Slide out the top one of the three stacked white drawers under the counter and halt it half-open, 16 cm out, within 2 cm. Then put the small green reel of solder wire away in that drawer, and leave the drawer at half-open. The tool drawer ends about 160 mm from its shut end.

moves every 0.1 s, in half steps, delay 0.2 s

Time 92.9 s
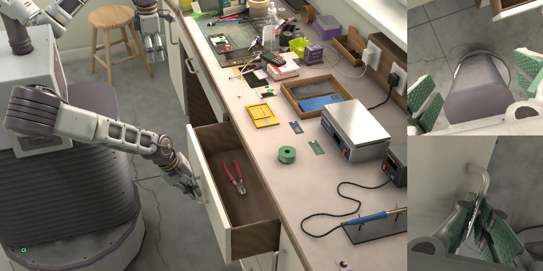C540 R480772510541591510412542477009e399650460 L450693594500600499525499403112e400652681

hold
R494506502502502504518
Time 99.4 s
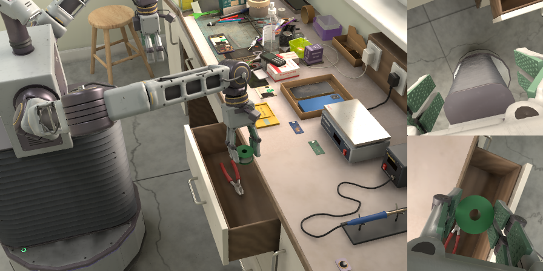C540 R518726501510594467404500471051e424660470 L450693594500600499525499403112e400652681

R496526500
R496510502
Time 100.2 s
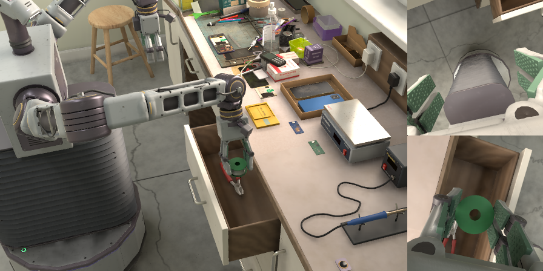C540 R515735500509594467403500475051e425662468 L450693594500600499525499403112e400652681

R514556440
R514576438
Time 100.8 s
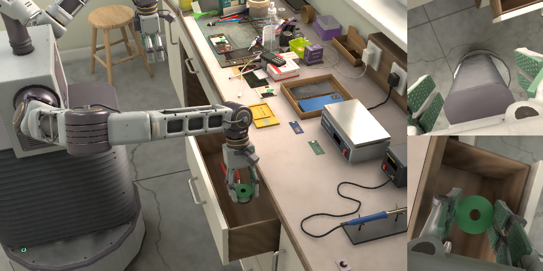C540 R519752486508594467403500476051e426669465 L450693594500600499525499403112e400652681

R497596503
R497574503
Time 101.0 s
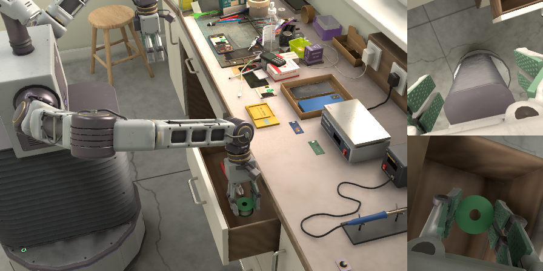C540 R520767484508594466403499475051e430674466 L450693594500600499525499403112e400652681

R497548503
R497528503
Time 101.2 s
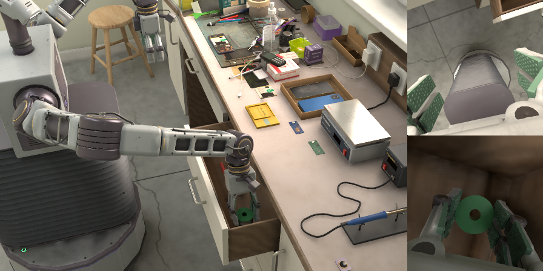C540 R519777484508594466403500475051e433677467 L450693594500600499525499403112e400652681

R496520502
R498512501
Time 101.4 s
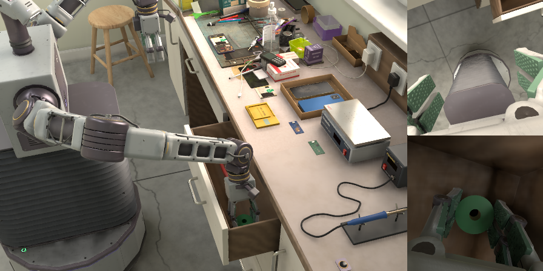C540 R519782485509594466403500475051e434678468 L450693594500600499525499403112e400652681

hold
hold
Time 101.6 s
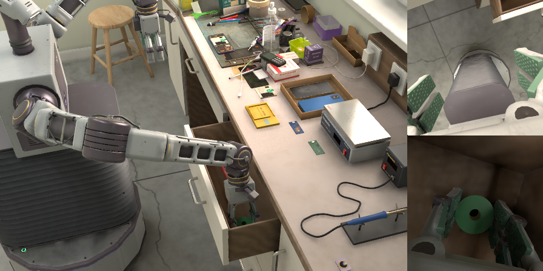C540 R519784485509594467403500475051e434679468 L450693594500600499525499403112e400652681

R498500501500500500514
hold
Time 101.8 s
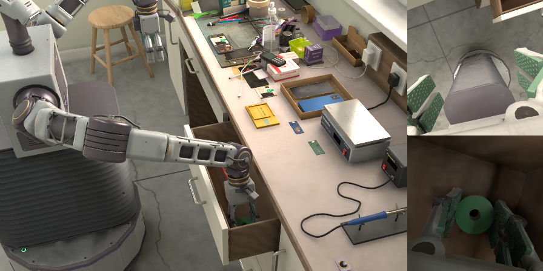C540 R519784485509594466403500475050e434679468 L450693594500600499525499403112e400652681

hold
hold
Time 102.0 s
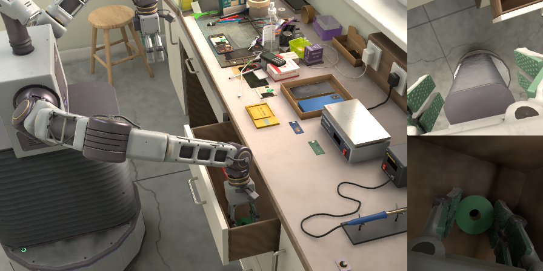C540 R519785485509594467403500475055e434679469 L450693594500600499525499403112e400652681

hold
R496484502
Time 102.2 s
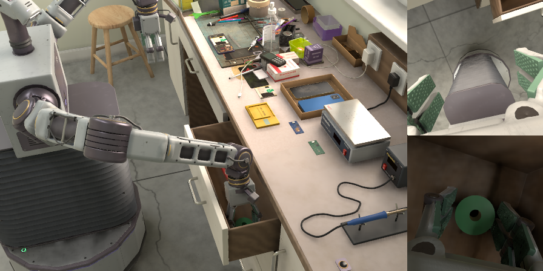C540 R519785485509594467403500475065e435679469 L450693594500600499525499403112e400652681

R498468501
R498444501
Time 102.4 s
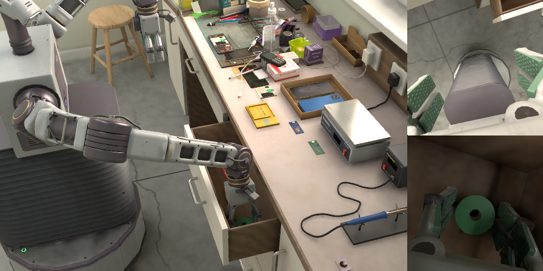C540 R519785485509594467403500475065e434679469 L450693594500600499525499403112e400652681

R498420501
R498400501
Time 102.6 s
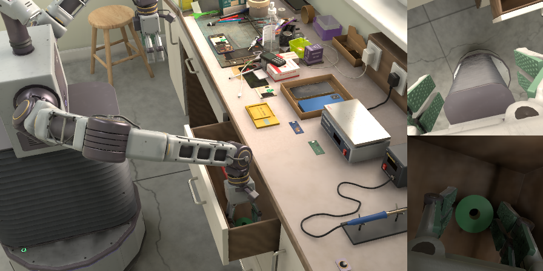C540 R519782485509594466403500475065e434678468 L450693594500600499525499403112e400652681

R498392501
R498390501
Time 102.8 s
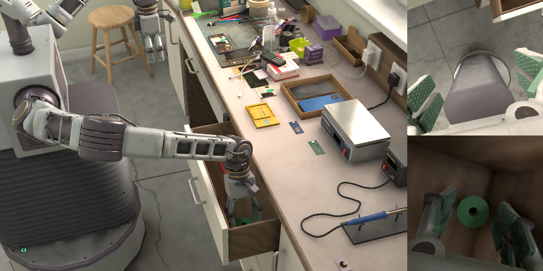C540 R519775485509594467403500475065e431676466 L450693594500600499525499403112e400652681

R498390501
R497390503
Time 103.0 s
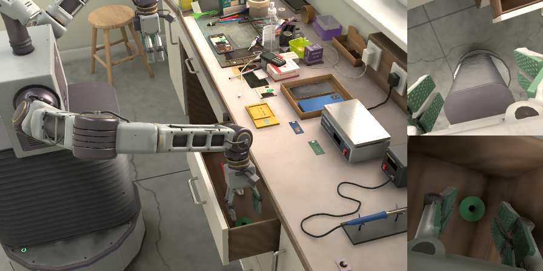C540 R519761485509594467403501475065e427671464 L450693594500600499525499403112e400652681

R496390510498500501540
R491396525498500501540
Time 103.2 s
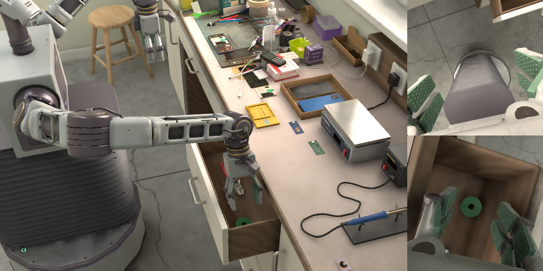C540 R519750485509594467403500475065e424668464 L450693594500600499525499403112e400652681

R486406545500500500540
R482416561500500500535
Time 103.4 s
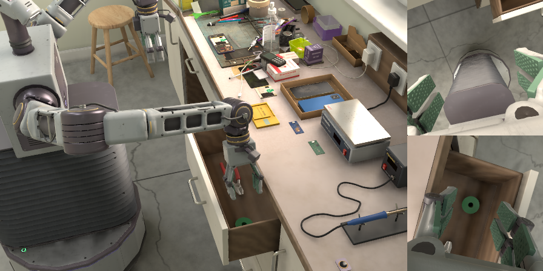C540 R519742486509594467403500475065e423666464 L450693594500600499525499403112e400652681

R482428566
R482444557e511480526
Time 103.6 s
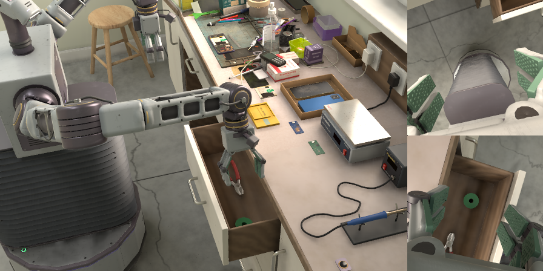C540 R518730491509594467403501475104e422661467 L450693594500600499525499403112e400652681

R486460540
R492478523
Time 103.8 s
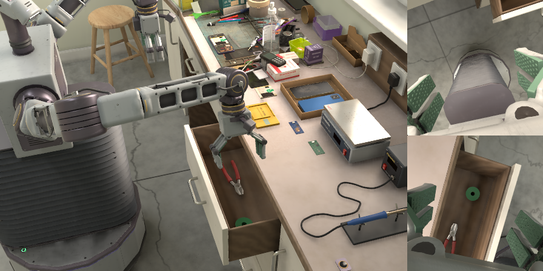C540 R516723498509594467403501475112e423658469 L450693594500600499525499403112e400652681

hold
R497494503
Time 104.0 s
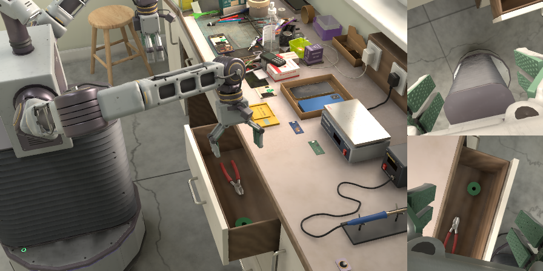C540 R515720502509594467403500475112e423658470 L450693594500600499525499403112e400652680

hold
hold
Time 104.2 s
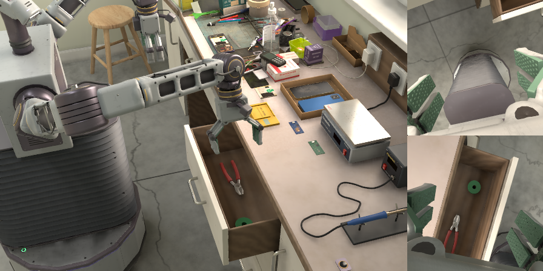C540 R515720502509594467403500475112e423657470 L450693594500600499525499403112e400652680

hold
hold
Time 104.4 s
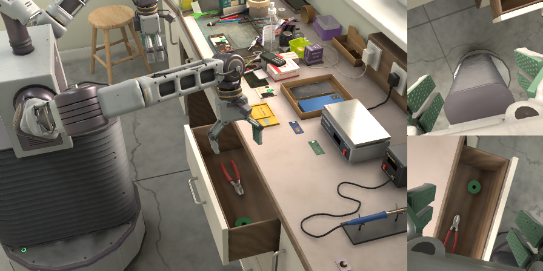C540 R515720502509594467403500475112e423657470 L450693594500600499525499403112e400652681

hold
hold
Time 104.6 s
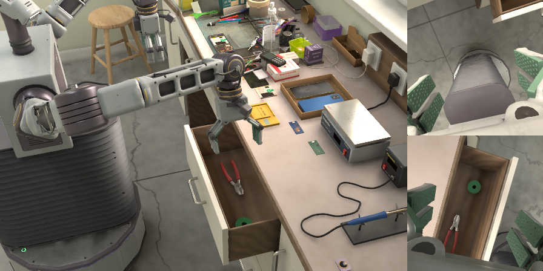C540 R515720502509594467403500475112e423657470 L450693594500600499525499403112e400652681

hold
hold
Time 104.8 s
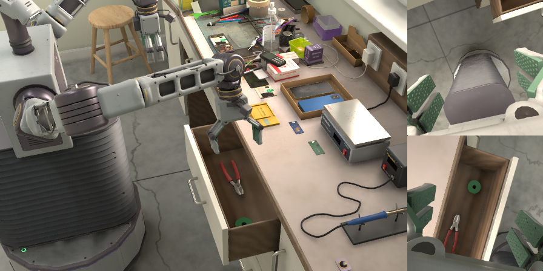C540 R515720502509594467403500475112e423657470 L450693594500600499525499403112e400652681

hold
hold
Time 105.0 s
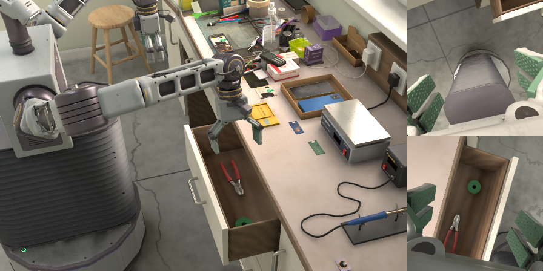C540 R515720502509594467403500475112e423657470 L450693594500600499525499403112e400652681

done
